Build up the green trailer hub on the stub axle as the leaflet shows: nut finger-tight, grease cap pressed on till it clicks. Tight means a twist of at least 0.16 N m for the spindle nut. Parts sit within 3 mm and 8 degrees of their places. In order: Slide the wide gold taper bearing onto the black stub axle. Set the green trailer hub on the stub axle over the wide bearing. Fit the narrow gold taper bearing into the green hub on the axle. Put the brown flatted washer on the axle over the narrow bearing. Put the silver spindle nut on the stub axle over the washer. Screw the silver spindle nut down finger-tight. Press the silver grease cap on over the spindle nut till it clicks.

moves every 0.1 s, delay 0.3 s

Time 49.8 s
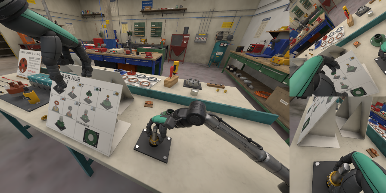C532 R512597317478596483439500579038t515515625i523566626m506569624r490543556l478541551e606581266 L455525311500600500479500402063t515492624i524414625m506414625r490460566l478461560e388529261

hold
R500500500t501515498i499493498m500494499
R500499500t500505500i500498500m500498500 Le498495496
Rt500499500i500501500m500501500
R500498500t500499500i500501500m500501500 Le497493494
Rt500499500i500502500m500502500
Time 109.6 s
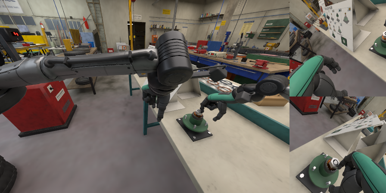C532 R576578335500600500452500588029t515517624i513577625m507543574r490540566l479539560e627549242 L514558316500600499505499400052t515487625i524420625m507420625r490460566l478461559e429519285

R482501500i501506501
R487502506i500508502
R491501509i500510502
R497500512i499511501
R501500513i499510500
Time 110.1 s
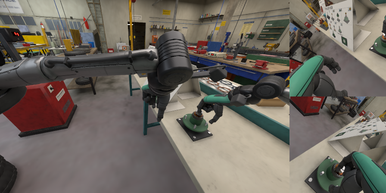C532 R569578332500600500451500587024t515517624i516569624m507543574r490540566l479539560e627549242 L514558316500600500505500400052t515487625i524420625m507420625r490460566l478461559e429519285

R506500514i498507500
R511500512
R515500509
R516500505i498497500
R515500500i499495500
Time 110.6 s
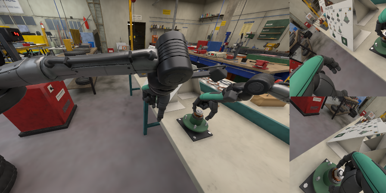C532 R569578337500600499451501587030t515517624i516582626m507543574r490540566l479539560e627544246 L514558316500600500505500400052t515487625i524420625m507420625r490460566l478461559e429519285

R513500495i499493500
R508500491i500492500
R503500489i501493499
R498499488i502493499
R493499486i502492499
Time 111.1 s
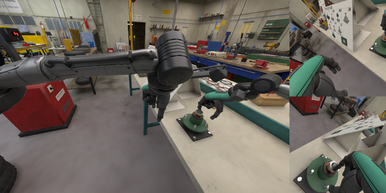C532 R576579337500600500451500587030t515517624i513581626m507543574r490540566l479539560e627547244 L514558316500600499505499400052t515487625i524420625m507420625r490460566l478461559e429519285

R487499486i502493500
R481499488i502496500
R480500494i501503501
R483501500i501506501
R487502506i500508501
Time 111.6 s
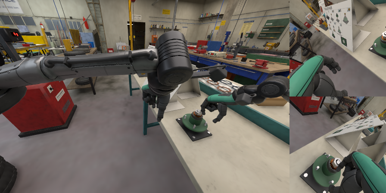C532 R574578332500600500452500588024t515517624i515569624m507543574r490540566l479539560e626551241 L514558316500600499505500400052t515487625i524420625m507420625r490460566l478461559e428519285

R492501509i500509501
R496500512i499511501
R500500515i499511501
R502500521i498508501
R503500523i498505500
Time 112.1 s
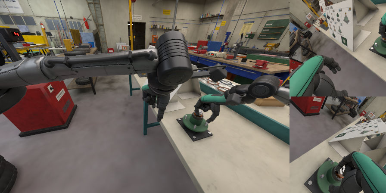C532 R568579334500600500451500587026t515517624i517573625m507543574r490540566l479539560e627546245 L514558316500600500505500400052t515487625i524420625m507420625r490460566l478461559e429519285

R502500516i498501500
Ri500497499
Ri500495500
hold
R502500499
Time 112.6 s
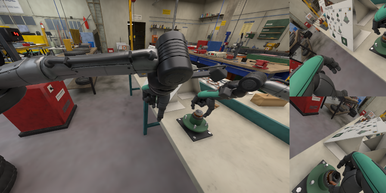C532 R568579341500600499451501587030t515517624i514581626m507543574r490540566l479539560e626539250 L514558316500600499505499400052t515487625i524420625m507420625r490460566l478461559e429519285

R511501496
R518501492
R518500490
R514499489e502514486
R509499489500499500500i501496499
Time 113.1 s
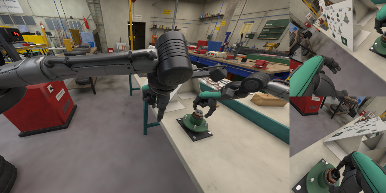C532 R571579340500600500451500587028t515517624i515577626m507543574r490540566l479539560e627541249 L514558316500600499505499400052t515487625i524420625m507420625r490460566l478461559e429519285

R504500488i502495499
R498500487i502493499
R493500486i503493500
R486500486500499500500i503493500
R480500487
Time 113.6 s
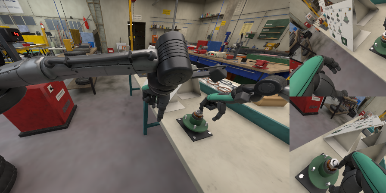C532 R577579336500600500451500587030t515517624i513580625m507543574r490540566l479539560e627548242 L514558316500600499505499400052t515487625i524420625m507420625r490460566l478461559e429519285

R475500491i502503501
R475501497i501506501
R480501510i500506501
R489500522i499504500
R502499527
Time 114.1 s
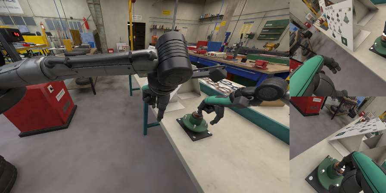C532 R570579331500600501451499587026t515517624i516572625m507543574r490540566l479539560e627551241 L514558316500600500505500400052t515487625i524420625m507420625r490460566l478461559e429519285

R510499525i499501500
R509499515
R504500505
hold
hold
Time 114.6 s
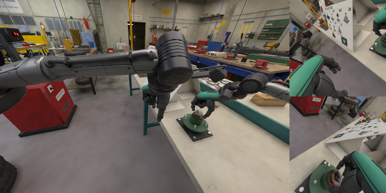C532 R568579341500600500450500587028t515517624i516577625m507543574r490540566l479539560e626541249 L514558316500600500505500400052t515487625i524420625m507420625r490460566l478461559e429519285

R500499500500494500500t500503500i500497500
R500499500500488500500t500505500i500495500
R500499500500490500500
R500500500t500504500i500495500
Rt500504500i500495500
